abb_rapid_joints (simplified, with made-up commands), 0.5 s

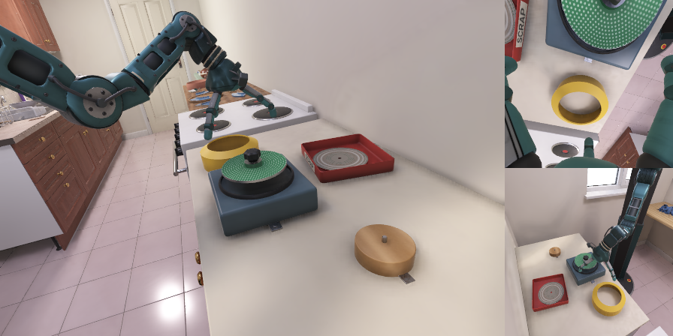R joints 9 37 82 -28 -89 -139, 589 -138 1055, 0 0 -100, -54 84 0, 148, tips 0 -107 136, 94 55 138, -94 55 138. Torso joints 813. Base. Camera 38 -553 1263, 74 51 -45, 50 -86 -15
MoveAbsJ [9.5,36.5,81.5,-28.4,-89.1,-139.1], v10, fine, tool0;
g_MoveTo 147.8;
Set_thumb [0.0,-107.1,135.7];
Set_index [94.5,54.6,137.7];
Set_middle [-94.5,54.6,137.9];
Set_torso [813.1];
Set_base [0.0,0.0,0.0];

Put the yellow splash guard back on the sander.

MoveAbsJ [4.7,39.7,72.1,-24.9,-80.3,-142.6], v150, fine, tool0;
Set_thumb [0.0,-107.9,134.8];
Set_index [95.0,54.6,137.3];
Set_middle [-95.0,54.6,137.5];
